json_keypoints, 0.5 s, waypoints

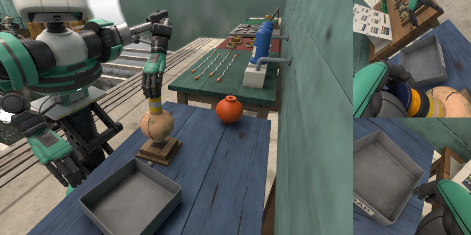R 371 -285 906, -7 0 -100, 100 0 -7, 96, tips 15 -12 123, 21 106 124, 4 106 125, -13 107 122, -28 104 102. L 422 79 1022, 0 1 -100, -23 97 1, 66, tips 15 -6 124, 21 -87 125, 4 -87 125, -12 -88 122, -27 -87 110. Base. Camera 868 -473 1335, -45 72 -53, 86 51 -3
{"right": {"points": [379.5, -285.7, 1025.5, 313.5, -285.3, 909.7, 429.3, -285.3, 901.9], "thumb": [14.9, -12.0, 123.1], "index": [21.1, 105.6, 124.2], "middle": [3.9, 106.3, 125.3], "ring": [-12.5, 106.7, 121.6], "little": [-28.2, 104.4, 102.2]}, "left": {"points": [421.2, 77.7, 1142.3, 411.6, 121.1, 1022.8, 431.6, 37.5, 1021.8], "thumb": [14.9, -6.2, 124.5], "index": [21.3, -86.9, 125.3], "middle": [3.9, -87.4, 125.3], "ring": [-12.3, -87.9, 121.8], "little": [-26.9, -86.5, 109.9]}, "base": [0.0, 0.0, 0.000]}

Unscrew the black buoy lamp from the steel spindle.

{"right": {"points": [379.5, -285.9, 1025.6, 313.5, -285.5, 909.8, 429.3, -285.5, 901.9]}, "left": {"points": [423.0, 80.2, 1142.8, 456.1, 108.8, 1023.1, 389.3, 54.4, 1022.6], "thumb": [14.9, -5.9, 124.5], "index": [21.3, -87.0, 125.3], "middle": [3.9, -87.5, 125.3], "ring": [-12.3, -88.1, 121.8], "little": [-27.7, -90.1, 108.6]}}
